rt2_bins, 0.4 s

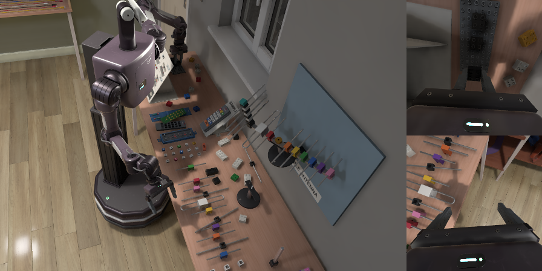R 436 -399 109, 45 -19 -88, -39 -92 0, 110. L 14 657 83, 0 0 -100, 71 70 0, 30. Base. Camera 797 -1141 1448, -20 66 -73, 92 37 9

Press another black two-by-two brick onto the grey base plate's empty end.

0 128 128 128 128 128 128 0 119 139 113 128 128 129 208 128 128 128
